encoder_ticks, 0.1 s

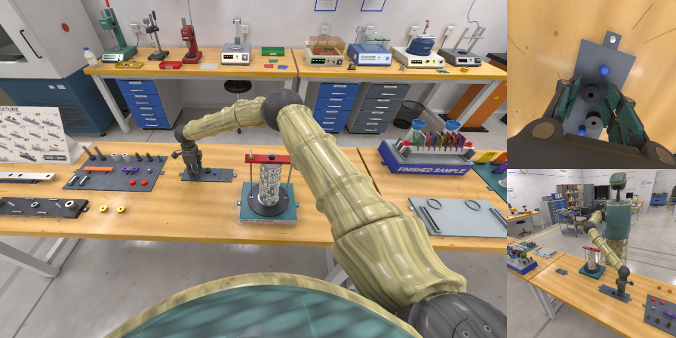R joints 94 4 53 63 -67 -60 -22, 881 79 35, -1 0 -100, 96 -29 -1, 44. Torso joints 713. Base. Head -15 46. Camera 128 -21 782, 67 -18 -72, -26 -97 0
3115,2098,2656,2764,1281,1362,1799,44,713,0,0,2048,1876,2573

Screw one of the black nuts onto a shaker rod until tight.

3113,2098,2653,2765,1280,1366,1801,44,713,0,0,2048,1876,2573
